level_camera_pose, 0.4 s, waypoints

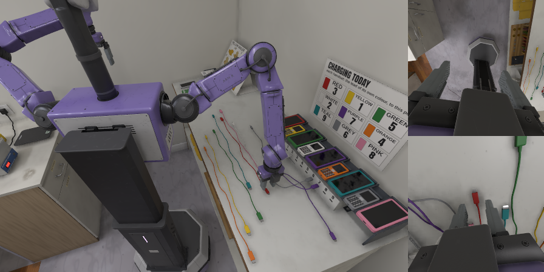R 214 780 509, 0 100 0, -95 0 -30, 36. L -508 340 918, 0 100 0, 100 0 -2, 94. Base. Camera 828, -6 67 74, 100 9 0
R554695377500600500405500470036 L373585479500600500600500498094 B500500500

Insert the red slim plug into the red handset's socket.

R554703377500600500405500470021
